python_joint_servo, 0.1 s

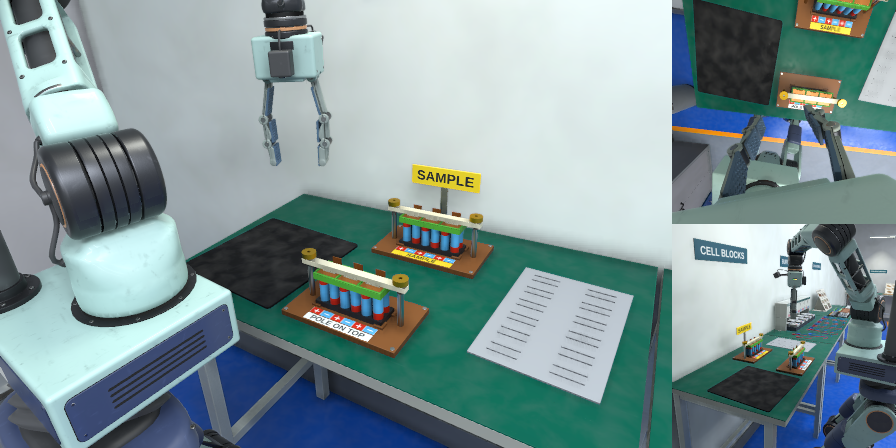R joints 101 -52 66 125 47 86 100, 349 3 1077, 0 0 -100, 47 -88 0, 70. Torso joints 355. Base. Camera -180 -523 1300, 68 59 -44, 63 -78 -6
arm.servo_j([1.766, -0.916, 1.144, 2.175, 0.814, 1.495, 1.740])
arm.gripper.move(0.070)
torso.move(0.355)
base.move(0.000, 0.000, 0.000)

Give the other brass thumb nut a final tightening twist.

finish()
